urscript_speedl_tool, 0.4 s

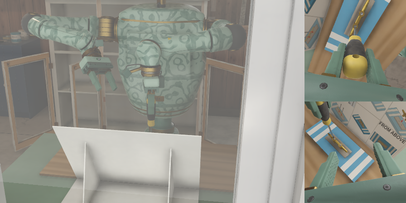R -163 390 1237, 43 65 -62, -70 -20 -69, 60. L -5 445 1166, 0 100 -1, -9 1 100, 32. Base. Camera 681, 0 34 94, 100 0 0

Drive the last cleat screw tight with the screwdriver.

speedl(in_tool([0.000, 0.000, 0.000, 0.00, 0.00, 0.00]), a=5) # right
rq_move(116) # right
speedl(in_tool([0.000, -0.002, 0.000, -0.01, 0.00, -2.08]), a=5) # left
rq_move(202) # left
set_base([0.000, 0.000, 0.000])
